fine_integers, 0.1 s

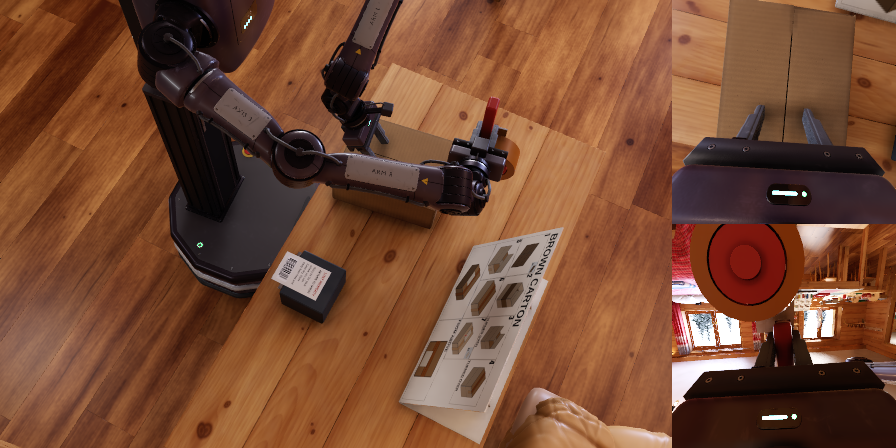R 652 4 322, -3 96 -26, -100 -4 -6, 22. L 430 -12 119, 48 2 -88, 5 -100 0, 55. Base. Camera 665 -877 1624, -16 39 -91, 93 38 0
65176,376,32167,-14578,13368,10537,2178,42976,-1232,11946,-30315,-787,-7762,5472,0,0,0

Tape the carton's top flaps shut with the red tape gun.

65221,322,32211,-14567,13333,10525,0,42804,-1090,11283,-30350,-694,-7581,5497,-12,9,2
